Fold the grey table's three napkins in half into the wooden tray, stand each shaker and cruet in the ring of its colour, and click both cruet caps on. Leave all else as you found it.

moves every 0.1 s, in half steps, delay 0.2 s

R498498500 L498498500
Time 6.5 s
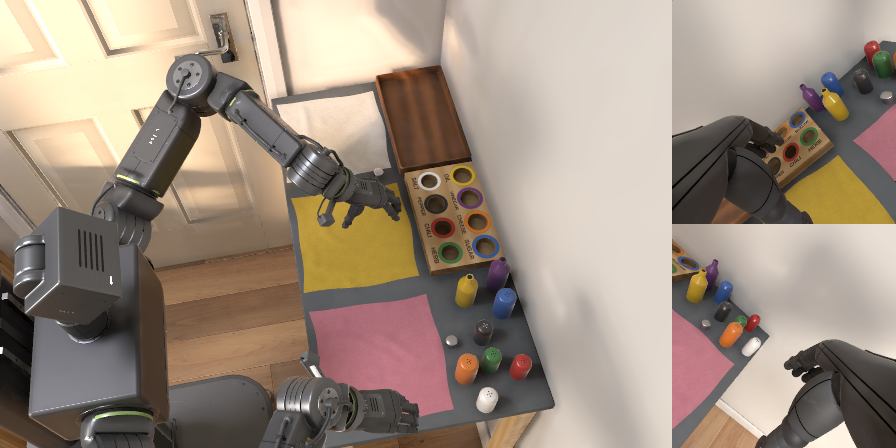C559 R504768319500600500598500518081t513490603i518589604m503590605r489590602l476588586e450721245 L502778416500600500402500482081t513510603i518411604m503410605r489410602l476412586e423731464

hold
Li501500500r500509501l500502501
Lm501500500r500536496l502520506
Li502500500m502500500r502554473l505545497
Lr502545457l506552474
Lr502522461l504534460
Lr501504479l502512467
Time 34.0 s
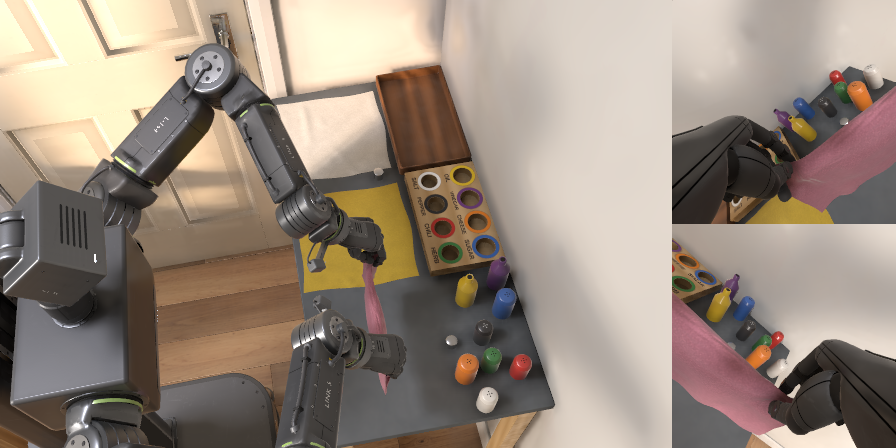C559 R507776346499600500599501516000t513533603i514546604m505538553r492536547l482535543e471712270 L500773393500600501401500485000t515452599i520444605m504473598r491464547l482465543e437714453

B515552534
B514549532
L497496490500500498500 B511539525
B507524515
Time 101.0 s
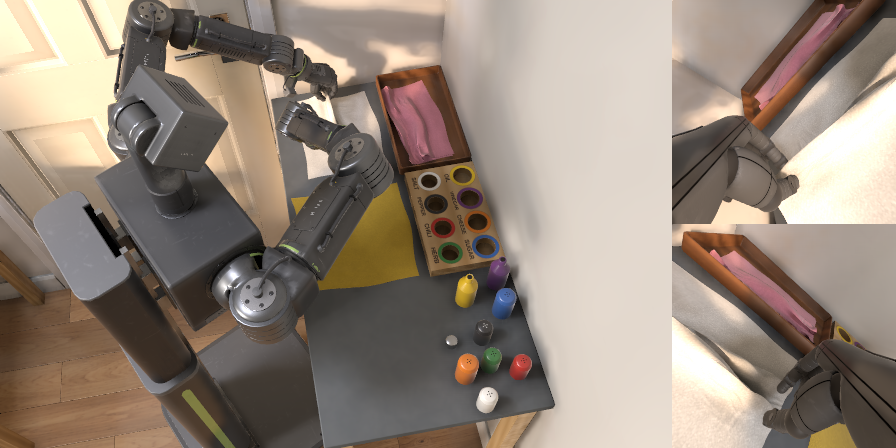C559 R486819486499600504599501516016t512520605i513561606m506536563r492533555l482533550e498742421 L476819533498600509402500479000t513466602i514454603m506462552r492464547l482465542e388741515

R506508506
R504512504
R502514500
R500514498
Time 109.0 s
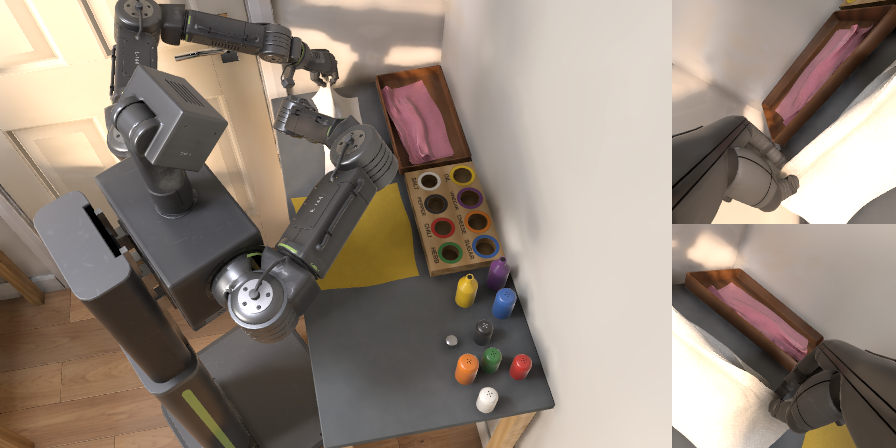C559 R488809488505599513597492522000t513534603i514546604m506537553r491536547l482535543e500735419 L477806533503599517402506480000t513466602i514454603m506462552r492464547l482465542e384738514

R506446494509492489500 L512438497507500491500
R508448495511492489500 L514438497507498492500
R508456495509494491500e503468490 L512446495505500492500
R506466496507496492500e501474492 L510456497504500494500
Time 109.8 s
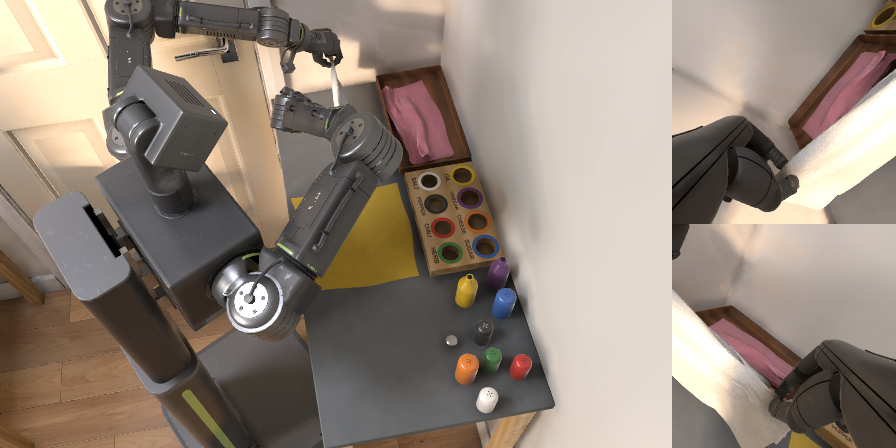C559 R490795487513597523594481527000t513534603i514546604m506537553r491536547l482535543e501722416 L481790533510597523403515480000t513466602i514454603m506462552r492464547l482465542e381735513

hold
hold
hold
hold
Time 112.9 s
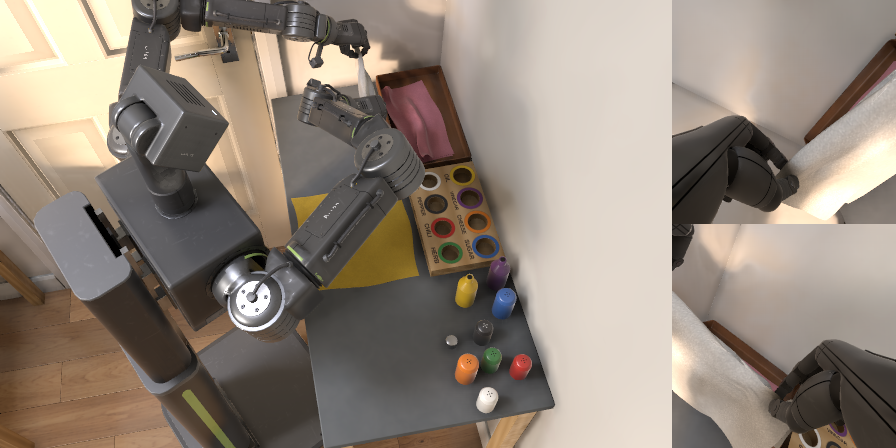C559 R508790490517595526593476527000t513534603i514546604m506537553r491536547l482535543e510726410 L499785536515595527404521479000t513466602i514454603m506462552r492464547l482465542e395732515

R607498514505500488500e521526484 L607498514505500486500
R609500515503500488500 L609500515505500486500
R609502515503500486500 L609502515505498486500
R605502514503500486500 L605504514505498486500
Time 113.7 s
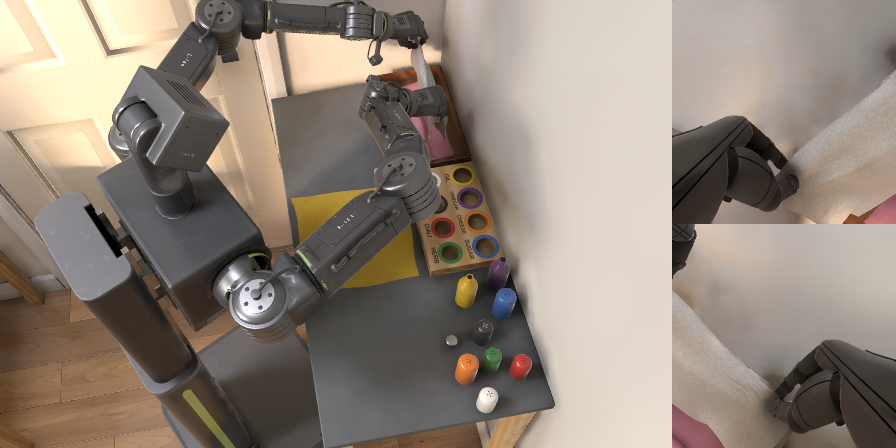C559 R542790496528591529590464526000t513534603i514546604m506537553r491536547l482535543e518735405 L534786541527591532408535480000t513466602i514454603m506462552r492464547l482465542e427736509

R536530503e491526513 L546534506
R518522501 L526526502
R506512498
hold
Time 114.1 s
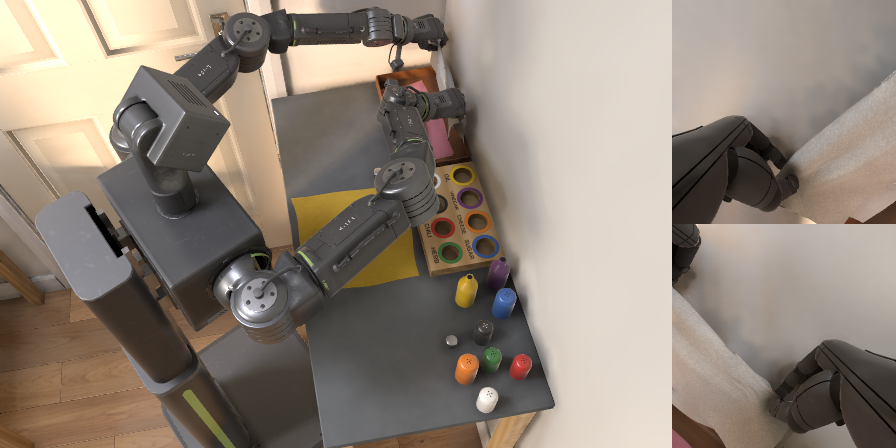C559 R551795497531590530588461526000t513534603i514546604m506537553r491536547l482535543e517740405 L545791543530590533409537481000t513466602i514453603m506462552r492464547l482465542e440742502

L496500496
hold
hold
hold
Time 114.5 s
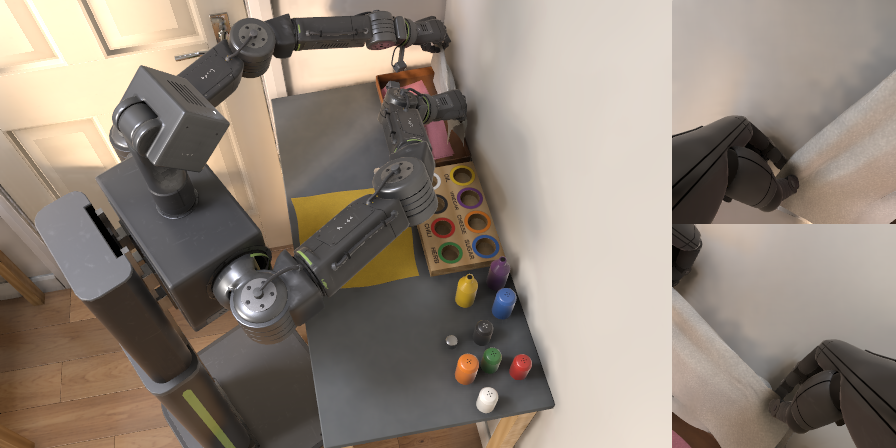C559 R552796498532590530588460526000t513534603i514546604m506537553r491536547l482535543e517740406 L546792544530589533410538481000t513466602i514453603m506462552r492464547l482465542e442744500

hold
R498498498 L494498494
hold
R498498498
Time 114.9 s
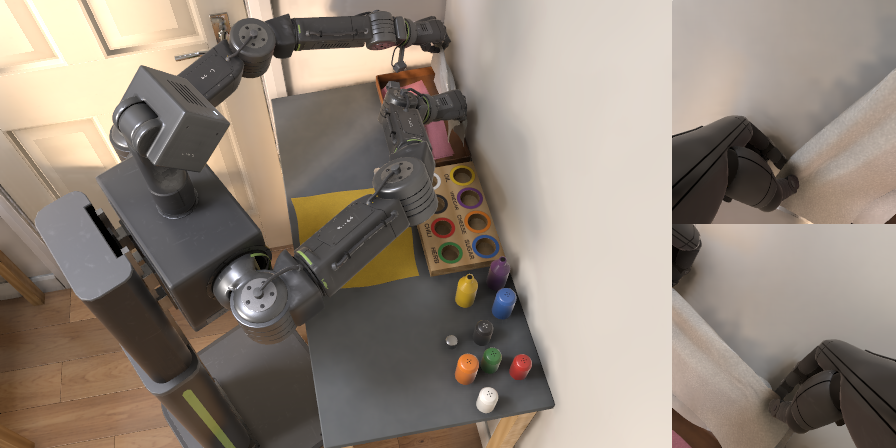C559 R552796498531590530588461526000t513534603i514546604m506537553r491536547l482535543e517740406 L546792544530589533410538481000t513466602i514453603m506462552r492464547l482465542e442744500

hold
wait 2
R498502498 L496504494
R498510496 L494512494
R498518496 L495522492500500498500
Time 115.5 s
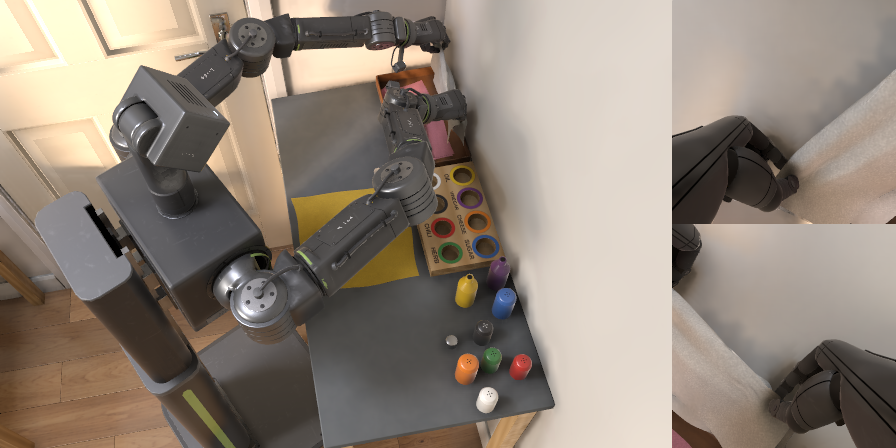C559 R551796498531590530588461526000t513534603i514546604m506537553r491536547l482535543e517740406 L545792544530589533410538481000t513466602i514453603m506462552r492464547l482465542e442744500

R500526494 L495528492
R501530492 L493534485
R501532488 L493536483
R499532486 L491536481e500518498
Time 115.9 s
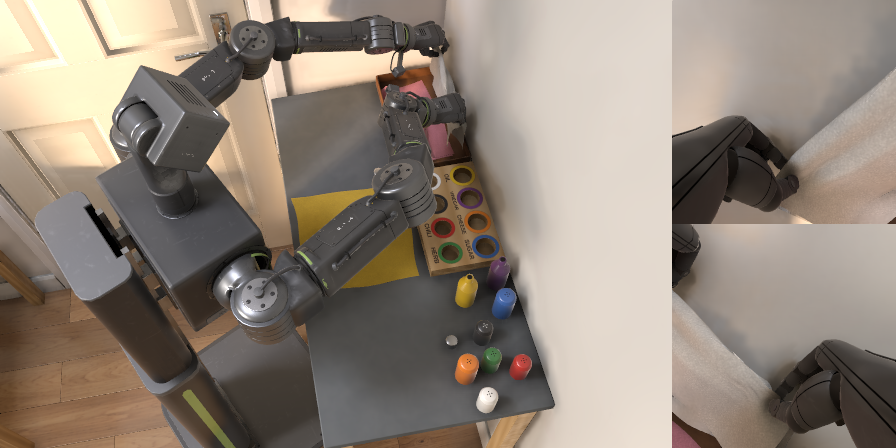C559 R551799498531590530588461526000t513534603i514546604m506537553r491536547l482535543e517742406 L545796543531589533410539481000t513466602i514453603m506462552r492464547l482465542e442746500

R497530486 L491534483e500516496
R493528489500500498500e500532496 L485532485
R489526491 L481530488500500498500
R483526493500500496500 L475528490500500496500
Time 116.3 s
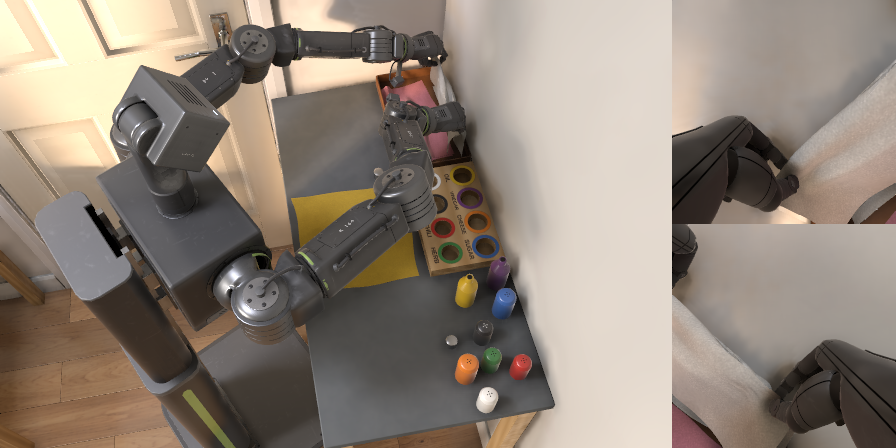C559 R552804496532590530588460526000t513534603i514546604m506537553r491536547l482535543e517745406 L544802541531589533410539481000t513466602i514453603m506462552r492464547l482465542e441749500

R477524492502500496500 L471528490500500494500
R470522494502500494500 L467526489
R466522493 L465526489502500494500
R467522491500500494500 L465524491
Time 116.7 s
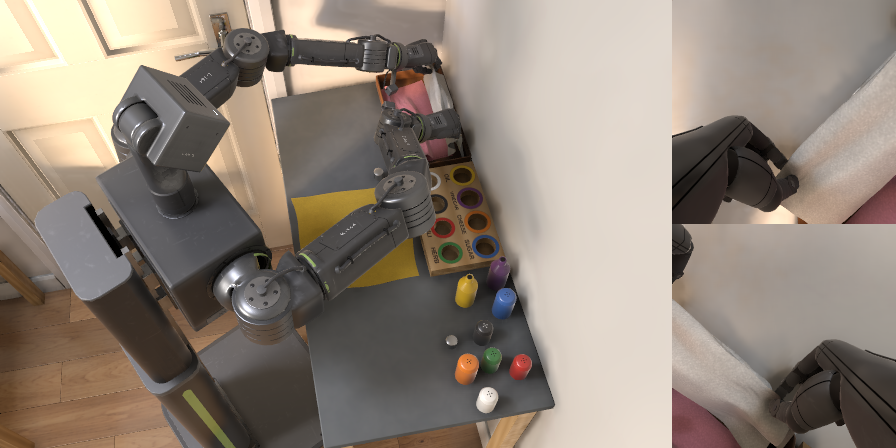C559 R549808495533589531587459525000t513534603i514546604m506537553r491536547l482535543e517749405 L541807540533588533411540481000t513466602i514453603m506462552r492464547l482465542e437753503

R467520491 L465524491502500494500
R467518491500500496500 L467522491
R467518491 L467522491
R467518491 L467520491
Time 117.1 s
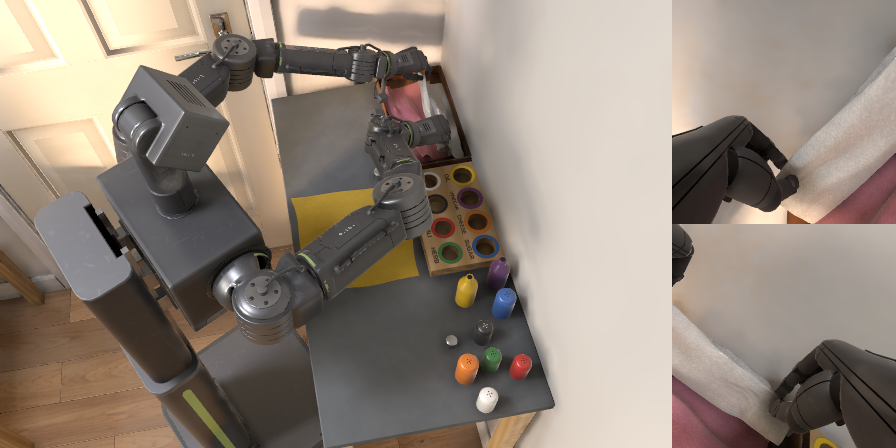C559 R544812494536588531586456525000t513534603i514546604m506537553r491536547l482535543e516751406 L536811539535587534412543481000t513466602i514453603m506462552r492464547l482465542e430759505

R467518491 L467518491500500498500
R467516491500500498500e494526500 L467518491
R465514491e494530500 L467518491
R463514489e496534494 L465518491
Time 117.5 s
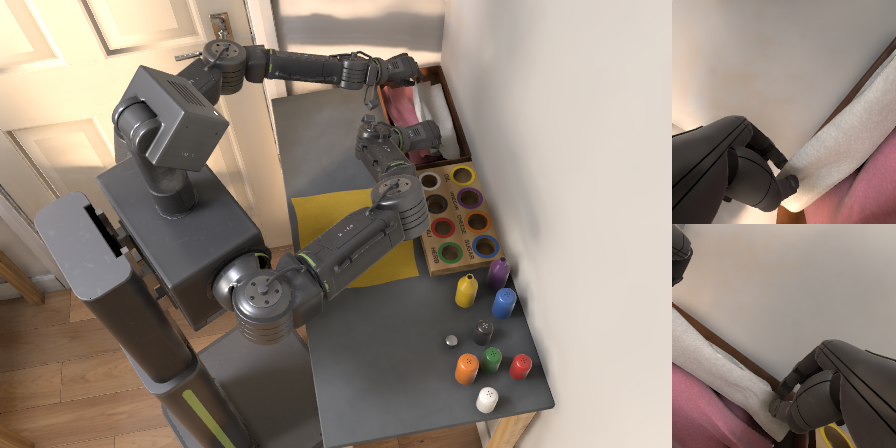C559 R539815493536588531586455525000t513534603i514546604m506537553r491536547l482535543e515753406 L530814538536587535412544481000t513466602i514453603m506462552r492464547l482465542e424764507

R465512489e496534494 L465518491500500498500
R469512491 L471512492
R476508494 L476510494
R484504495 L486504495
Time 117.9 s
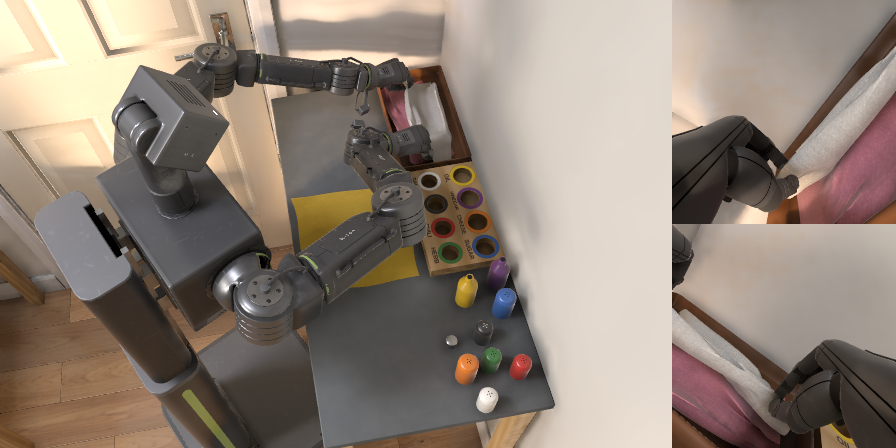C559 R533818492537588531586455525000t513534603i514546604m506537553r491536547l482535543e515758406 L525817537537586535413545481000t513466602i514453603m506462552r492464547l482465542e418767508

hold
hold
hold
hold
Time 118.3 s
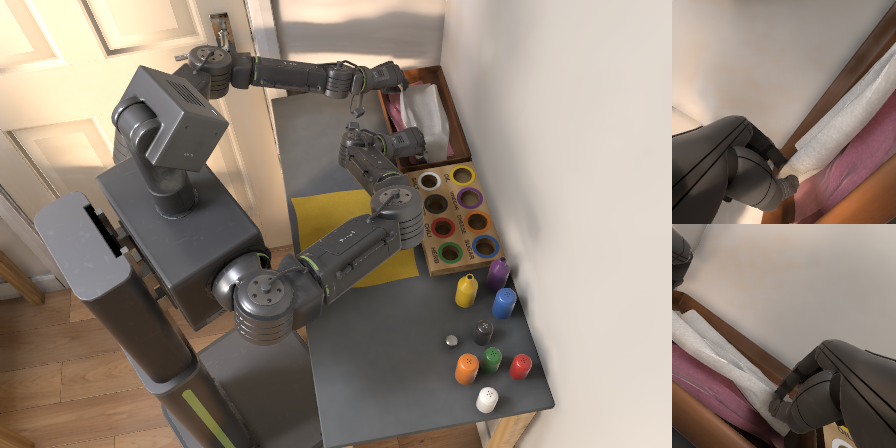C559 R530819492537588531586455525000t513534603i514546604m506537553r491536547l482535543e514760406 L523818537537586534413545481000t513466602i514453603m506462552r492464547l482465542e415768508

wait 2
L502498500
hold
R500498498500500498500
hold
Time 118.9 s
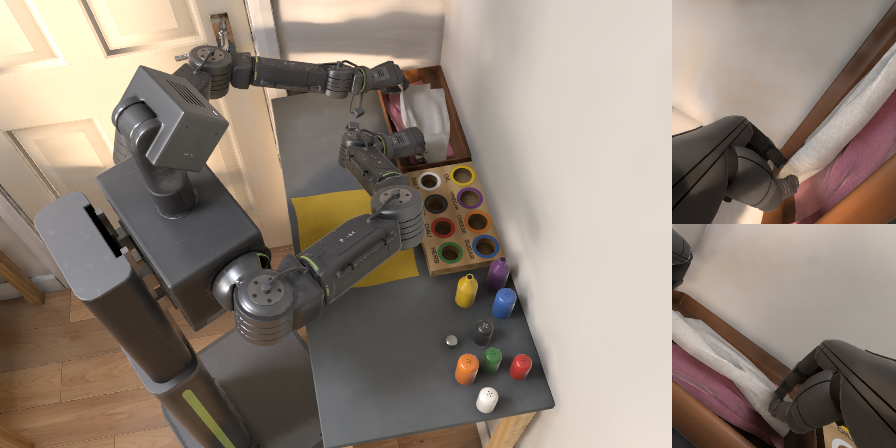C559 R530819492537588531586455525000t513534603i514546604m506537553r491536547l482535543e514760406 L523818537537586534413545481000t513466602i514453603m506462552r492464547l482465542e415768508

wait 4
Lt501494498i501506498m500500501l500500501
Lt500502500i500499500m500500502r500500503l501501503
Lt499511502i499491502m500502506r500502507l501502506
Lt499514502i498488502m500501509l500501504
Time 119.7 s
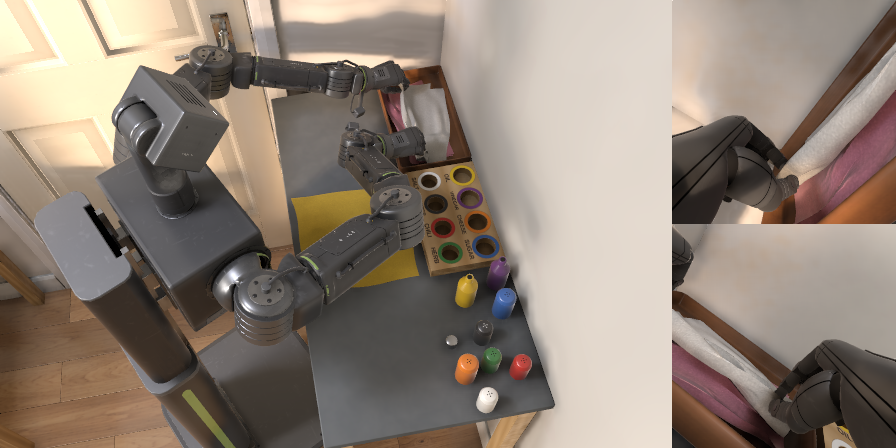C559 R530819492538587531585454525000t513534603i514546604m506537553r491536547l482535543e514760406 L523819537537586534413545481000t513466602i514453603m506462552r492464547l482465543e415768508

Lt500513502r500501503
Lt500507501i499495500r500500502l500500501
Lr500500502l500500501
hold
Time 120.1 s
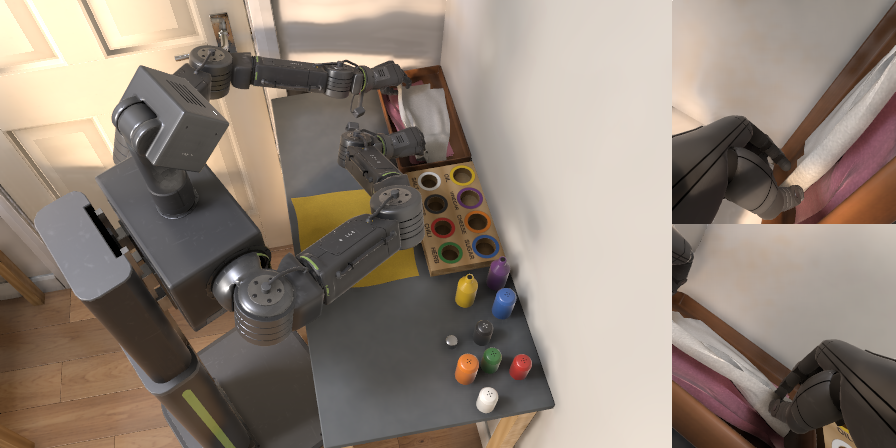C559 R530819492538587531585454525000t513534603i514546604m506537553r491536547l482535543e514760406 L523819537537586534413545481012t513478604i512443605m506464561r492466553l482467547e415768508

Ll500500501
Ll500500501
hold
hold
Ll501500501
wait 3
L498490496500500502500
L496484496500500504500
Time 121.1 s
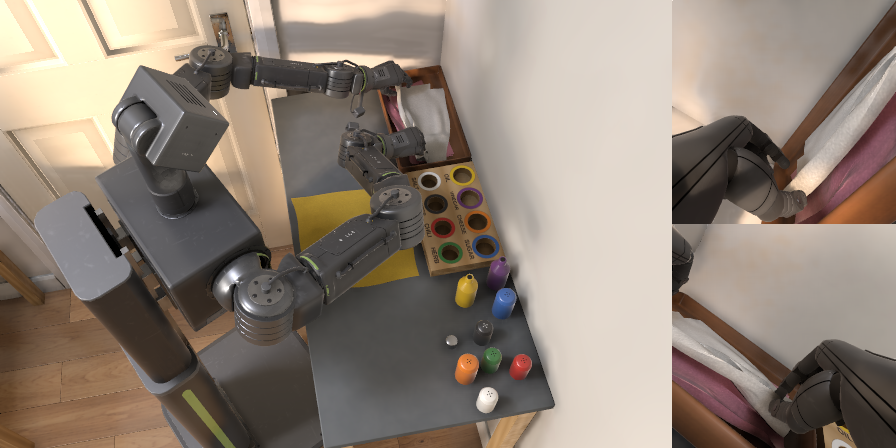C559 R530819492538587531585454525000t513534603i514546604m506537553r491536547l482535543e514760406 L523819537537586534413545481016t513481604i512442605m506463562r492466555l482467550e415768508

L490474495499502508500
L486470495499502510500
L484464495499502510500
L484462495499500510500
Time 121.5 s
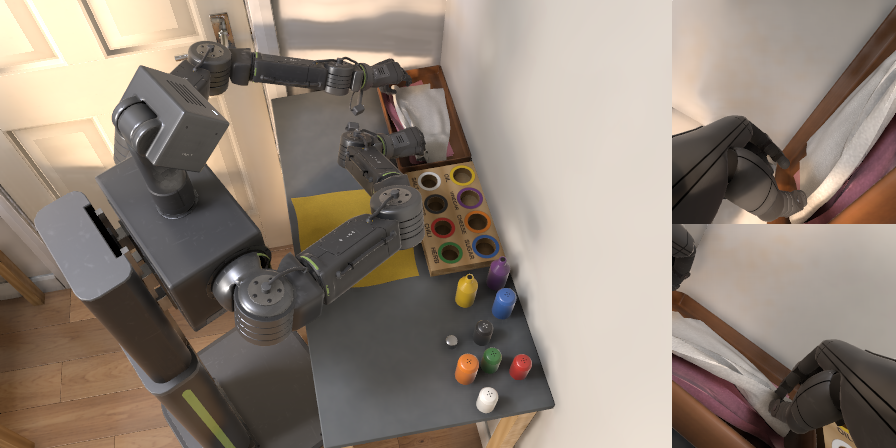C559 R530819492538587531585454525000t513534603i514546604m506537553r491536547l482535543e514760406 L522816537535587534412543481016t513481604i512442605m506463562r492466555l482467550e415766509

L492458495499500508500e503454510
L502456496497500508500
L510460499
L516468499498500506500
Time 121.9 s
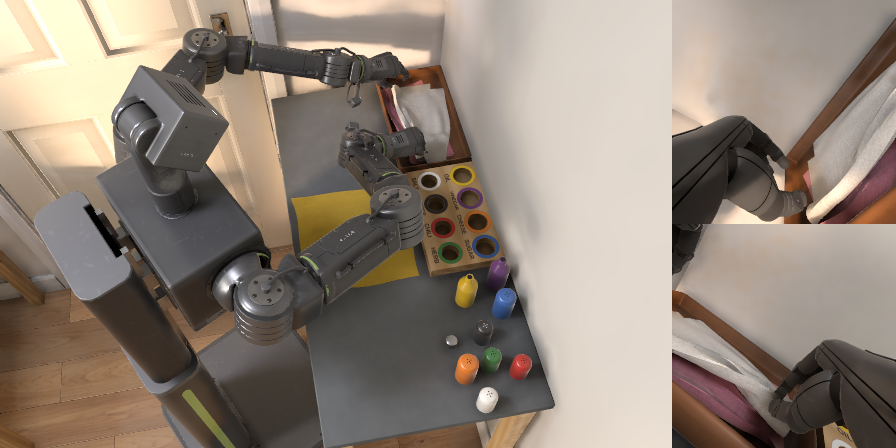C559 R530818492538587531585454525000t513534603i514546604m506537553r491536547l482535543e514760406 L520810537531589533410538482016t513481604i512442605m506463562r492466555l482467550e414759511

L522478502500498504500
L526486502
L530494502500496500500
L534496505
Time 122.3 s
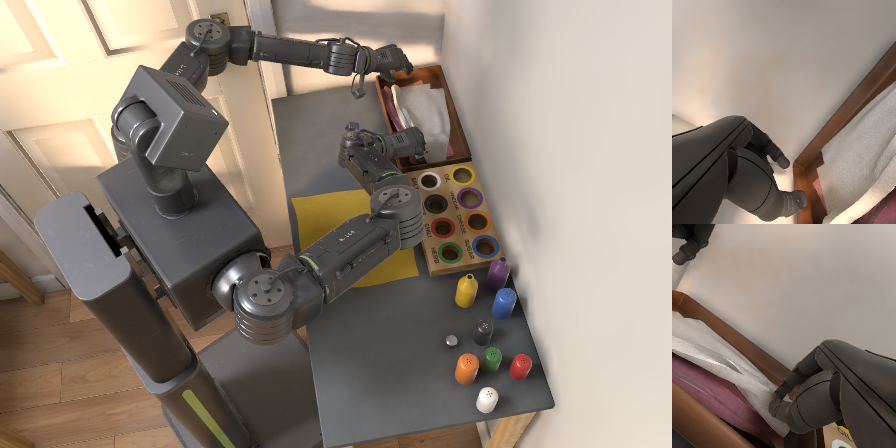C559 R530819492538587531585454525000t513534603i514546604m506537553r491536547l482535543e514760406 L523806537528590533409536481016t513481604i512442605m506463562r492466555l482467550e417754512

L538496507
L540498507500498498500
L536498507500496498500
L530498506
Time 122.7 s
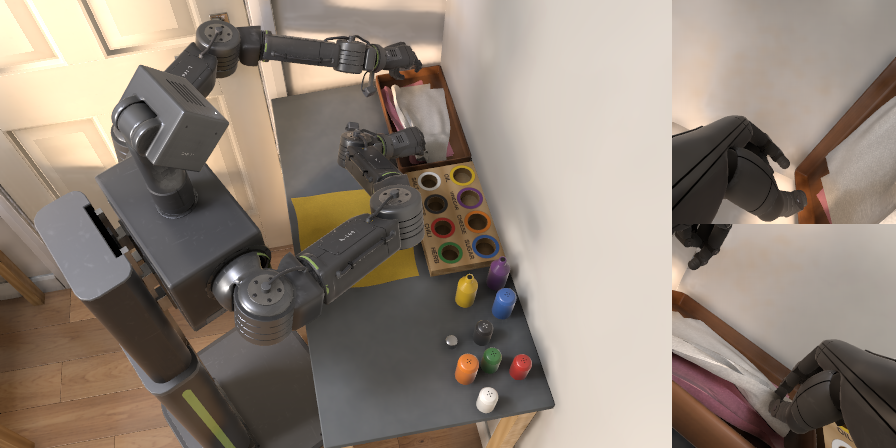C559 R530819492538587531585454525000t513534603i514546604m506537553r491536547l482535543e514760406 L529806539528590533409536479016t513481604i512442605m506463562r492466555l482467550e422753510

hold
L508496499
L502496498500500500500
hold
